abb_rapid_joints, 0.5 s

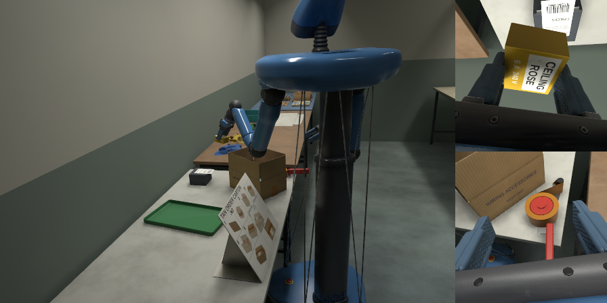R joints 22 -3 122 70 -111 111, 412 -138 259, 18 87 -45, 98 -19 2, 94. L joints 12 22 115 -19 -112 20, 555 381 292, 31 37 -88, -69 72 6, 57. Torso joints 702. Base. Camera -1455 800 850, 93 -21 -30, -24 -97 -7
T_ROB_R: MoveAbsJ [21.9,-3.1,121.6,70.0,-110.9,110.7], vmax, fine, tool0;
T_ROB_R: g_MoveTo 94.0;
T_ROB_L: MoveAbsJ [11.7,21.7,114.9,-18.7,-112.1,20.3], vmax, fine, tool0;
T_ROB_L: g_MoveTo 56.6;
Set_torso [701.9];
Set_base [0.0,0.0,0.0];

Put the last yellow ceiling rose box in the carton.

T_ROB_R: MoveAbsJ [21.7,-3.1,121.8,70.0,-110.8,111.1], vmax, fine, tool0;
T_ROB_L: MoveAbsJ [8.7,16.8,123.4,-17.5,-111.9,17.1], vmax, fine, tool0;
T_ROB_L: g_MoveTo 53.7;
Set_base [0.2,0.2,0.0];
